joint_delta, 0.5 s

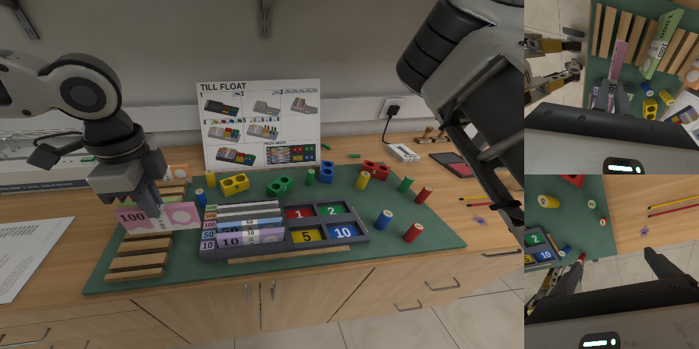R joints 110 0 90 83 70 93 97, 381 -527 221, 0 0 -100, 0 -100 0, 110. L joints 122 42 -115 117 110 -79 -23, 375 156 164, 0 1 -100, 100 -1 0, 11. Torso joints 433. Base. Camera 124 -11 435, 76 -10 -65, -13 -99 0

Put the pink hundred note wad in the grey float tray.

L468263559348556516582489 B500500500
